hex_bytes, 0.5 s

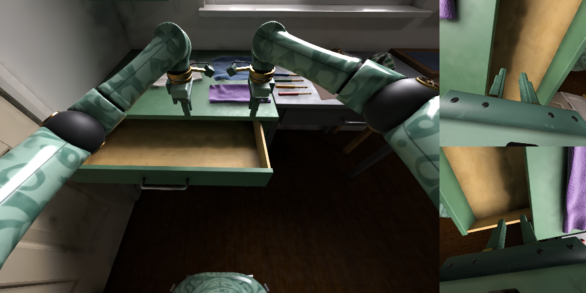R 117 352 441, -1 100 5, 0 -5 100, 28. L -111 352 435, 1 100 5, 0 5 -100, 27. Base. Head 0 52. Camera 1193, 0 79 61, 100 0 0

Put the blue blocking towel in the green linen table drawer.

800800800800800800BDB800800800800800800C1D99A76A7FF800800
